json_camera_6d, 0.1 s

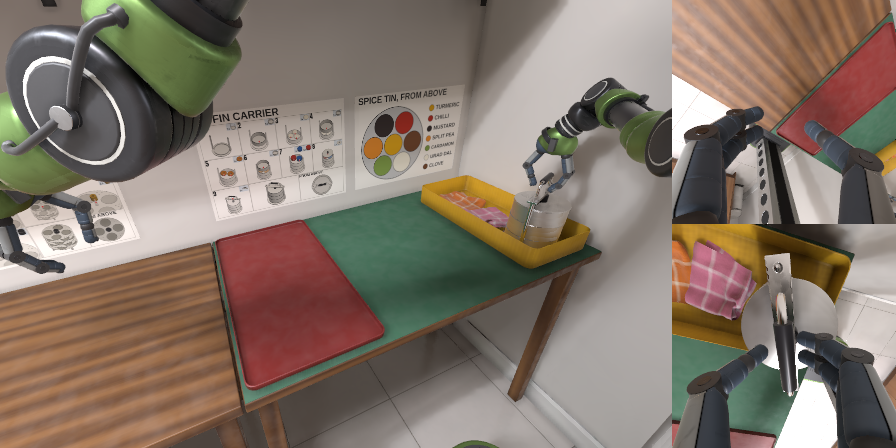R 580 -113 873, 4 86 50, 69 34 -64, 32, tips 0 -26 144, 12 23 147, -12 23 147. L -422 39 497, 23 74 64, 41 -66 62, 45, tips 0 32 146, 12 -30 147, -12 -30 147. Base. Camera 570, -4 -86 -50
{"right": {"position": [0.580, -0.113, 0.873], "rotation": [0.722, -0.375, 0.582, 0.691, 0.339, -0.639], "gripper": 0.032, "thumb": [0.000, -0.026, 0.144], "index": [0.012, 0.023, 0.147], "middle": [-0.012, 0.023, 0.147]}, "left": {"position": [-0.422, 0.039, 0.497], "rotation": [-0.882, -0.123, 0.455, 0.414, -0.664, 0.623], "gripper": 0.045, "thumb": [0.000, 0.032, 0.146], "index": [0.012, -0.030, 0.147], "middle": [-0.012, -0.030, 0.147]}, "base": [0.000, 0.000, 0.000]}

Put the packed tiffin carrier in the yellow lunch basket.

{"right": {"position": [0.581, -0.113, 0.873], "rotation": [0.722, -0.373, 0.582, 0.691, 0.338, -0.639], "gripper": 0.062, "thumb": [0.000, -0.040, 0.145], "index": [0.012, 0.039, 0.147], "middle": [-0.012, 0.039, 0.147]}, "left": {"position": [-0.422, 0.039, 0.497], "rotation": [-0.882, -0.122, 0.455, 0.414, -0.664, 0.623], "gripper": 0.045, "thumb": [0.000, 0.032, 0.146], "index": [0.012, -0.030, 0.147], "middle": [-0.012, -0.031, 0.147]}, "base": [0.000, 0.000, 0.000]}
